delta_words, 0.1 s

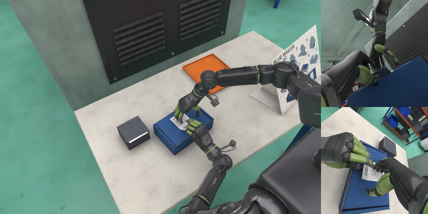R 80 892 663, 8 100 4, -95 9 -30, 69, tips 15 4 124, 22 88 126, 4 87 125, -12 90 121, -27 90 109. L 78 880 616, -61 30 74, 19 95 -23, 13, tips 16 -27 125, 15 -64 125, 6 -45 71, -10 -39 64, -21 -38 58. Base. Camera 989, -5 77 63, 100 6 0

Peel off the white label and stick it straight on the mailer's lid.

R right 6 down 12 away 1 tipright 2 close 1t500500500i501499500m500499502r500500501l500501500 L right 13 down 2 near 16 tipaway 0 open 1t498501499i500499500m500500501r500500501l500500500 B500500500
